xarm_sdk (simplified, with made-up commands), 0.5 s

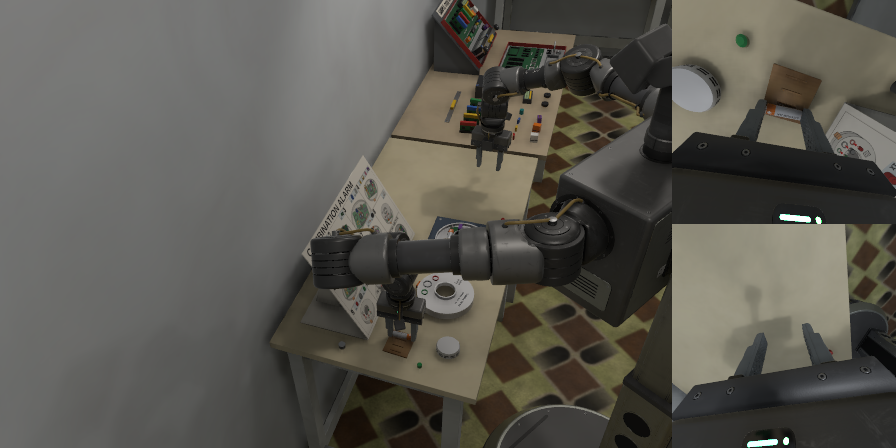R 652 -273 107, 0 0 -100, -91 -42 0, 50. L 384 332 26, 0 0 -100, 84 55 0, 49. Base. Camera -350 964 1227, 64 -41 -65, -60 -79 -9
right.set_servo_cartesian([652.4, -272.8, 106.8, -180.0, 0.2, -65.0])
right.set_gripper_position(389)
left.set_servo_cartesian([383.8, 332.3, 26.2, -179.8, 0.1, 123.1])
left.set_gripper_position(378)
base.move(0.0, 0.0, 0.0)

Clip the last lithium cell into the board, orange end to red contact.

right.set_servo_cartesian([652.3, -272.6, 106.7, -180.0, 0.2, -64.9])
left.set_servo_cartesian([398.9, 283.0, 67.7, -179.9, -0.1, 134.7])
left.set_gripper_position(309)
